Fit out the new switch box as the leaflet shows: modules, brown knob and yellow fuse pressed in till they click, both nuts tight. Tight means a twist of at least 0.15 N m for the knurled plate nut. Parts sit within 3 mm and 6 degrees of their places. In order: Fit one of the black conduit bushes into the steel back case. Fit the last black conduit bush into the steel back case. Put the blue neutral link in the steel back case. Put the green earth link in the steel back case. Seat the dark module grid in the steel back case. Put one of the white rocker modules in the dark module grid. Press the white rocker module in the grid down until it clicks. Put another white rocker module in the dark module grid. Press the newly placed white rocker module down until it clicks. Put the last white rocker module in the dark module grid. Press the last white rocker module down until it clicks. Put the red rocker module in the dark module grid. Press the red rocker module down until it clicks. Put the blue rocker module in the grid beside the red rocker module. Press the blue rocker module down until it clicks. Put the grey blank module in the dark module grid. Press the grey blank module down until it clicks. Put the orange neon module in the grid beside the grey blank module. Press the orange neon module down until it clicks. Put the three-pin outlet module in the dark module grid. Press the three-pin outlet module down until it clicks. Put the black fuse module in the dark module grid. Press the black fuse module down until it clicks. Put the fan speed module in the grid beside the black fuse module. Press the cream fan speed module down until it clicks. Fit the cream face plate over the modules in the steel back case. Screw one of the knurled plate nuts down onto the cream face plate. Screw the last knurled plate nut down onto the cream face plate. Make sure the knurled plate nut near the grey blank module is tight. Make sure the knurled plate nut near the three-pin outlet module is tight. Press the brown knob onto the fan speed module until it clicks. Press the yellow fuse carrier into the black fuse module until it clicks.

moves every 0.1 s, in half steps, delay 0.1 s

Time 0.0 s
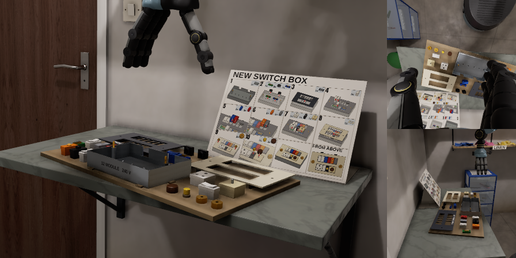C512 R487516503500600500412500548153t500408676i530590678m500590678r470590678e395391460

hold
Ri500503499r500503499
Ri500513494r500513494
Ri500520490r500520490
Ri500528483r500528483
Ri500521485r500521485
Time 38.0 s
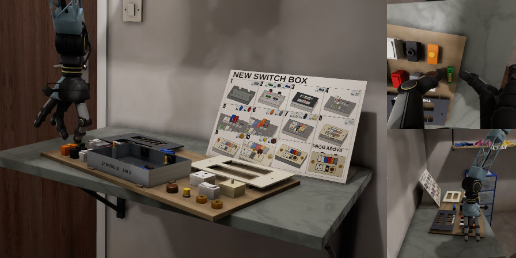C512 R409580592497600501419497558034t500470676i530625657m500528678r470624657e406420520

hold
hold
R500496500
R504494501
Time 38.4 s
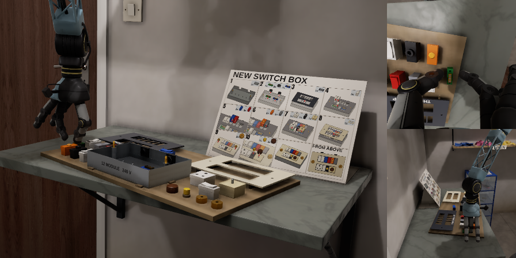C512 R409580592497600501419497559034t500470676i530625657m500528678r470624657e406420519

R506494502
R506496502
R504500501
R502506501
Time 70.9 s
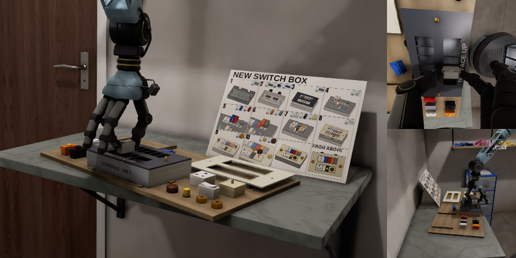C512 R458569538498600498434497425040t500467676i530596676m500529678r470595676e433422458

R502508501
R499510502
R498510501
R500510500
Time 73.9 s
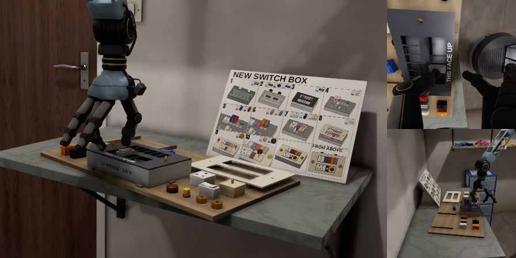C512 R452568530501600500434500425052t500461675i530621660m500536678r470621660e427416454

R500524500
R501522498t500499501
R499522498
Rt500497502
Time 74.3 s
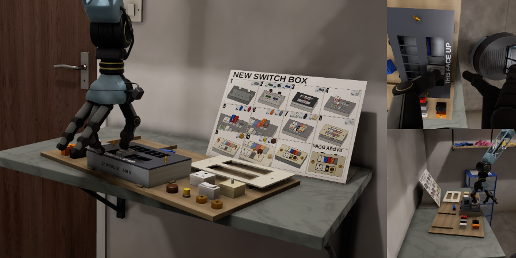C512 R451570530502600501434502425050t500463674i530625657m500536678r470625657e427416455

hold
Rt500496503
Rt500493503m500502500
R498512499t500489503m500506500
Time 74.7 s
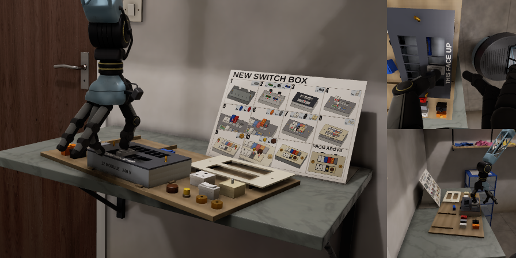C512 R451570530503600502434504425050t500463674i530625657m500536678r470625657e427416455

R498502501494502505500t500483503m500509500
R497490512494514505500t500481502m500508500
R493478523496530505500t500483501
R487476536497548503500t500496499
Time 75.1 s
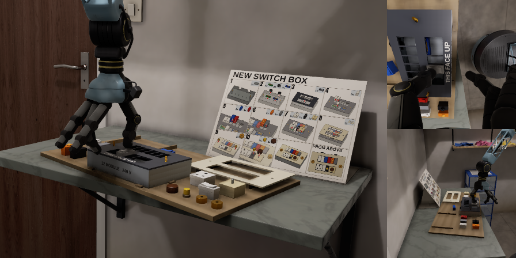C512 R451569531501600501429502430073t500449677i530625657m500545678r470625657e426415456

R483480545497562503500t500504499
R479486552499572502500t500507499e481486557
R479490552499574502500
R479492550499574502500
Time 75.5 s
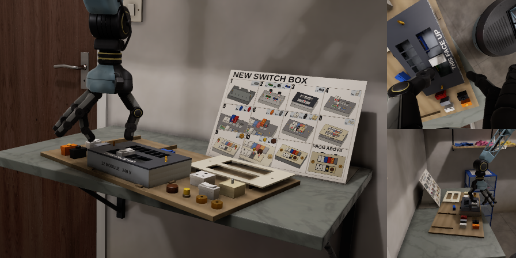C512 R447565541500600500405500470073t500450676i530625657m500546678r470625657e422411465

R480494555500574500500
R480496555500574500500
R479498552500574500500
R479500550500574500500
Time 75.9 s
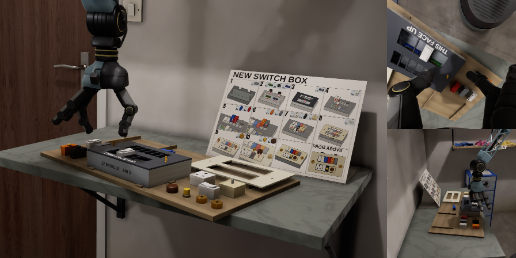C512 R442564552499600500403499524071t500451676i530625657m500546678r470625657e417409478

R479500552502574501500
R480498555502576501500
R480500553502576501500
R479500552500574500500
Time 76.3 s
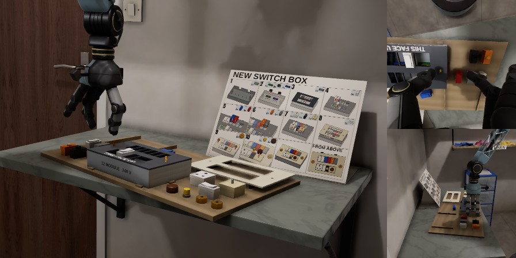C512 R438564564499600501436498577071t500451676i530625657m500546678r470624657e409407494

R479500552500574500500
R479502552502574501500
R479506552502574501500
R479514552502574501500e473510557
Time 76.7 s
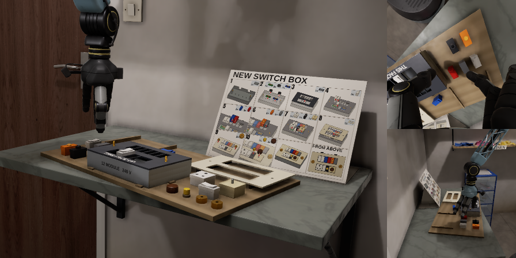C512 R434564574499600502479498598071t500451676i530625657m500546678r470624657e403407503

R478524554501574498500e472516561
R479532552501574498500e468520568
R479534550502572499500
R482532547502566499500
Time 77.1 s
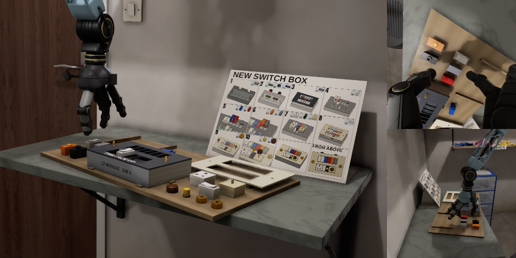C512 R429570585501600502534498594071t500451676i530625657m500546678r470624657e397411516

R484532539501556498500
R488524528501538498500
R492518514500520500500
R499512504502508501500
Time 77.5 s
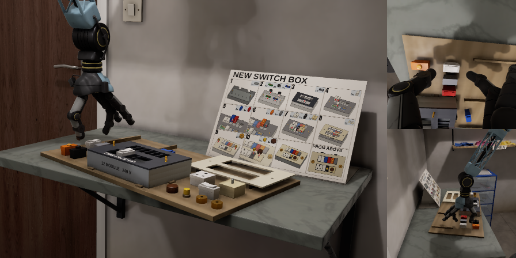C512 R426576592502600502565497576071t500451676i530625657m500546678r470624657e391415528

R499508502
hold
hold
R500500500
